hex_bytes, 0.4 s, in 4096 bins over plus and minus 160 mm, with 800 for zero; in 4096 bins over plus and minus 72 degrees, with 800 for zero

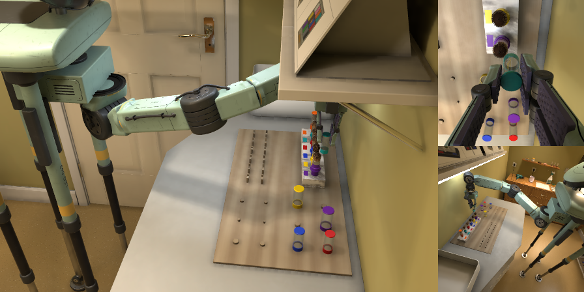R 282 682 1011, 0 100 0, 99 0 -14, 21. Base. Camera 868, -2 57 82, 100 3 0

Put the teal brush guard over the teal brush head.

D0D7857F7800800800E49800800800
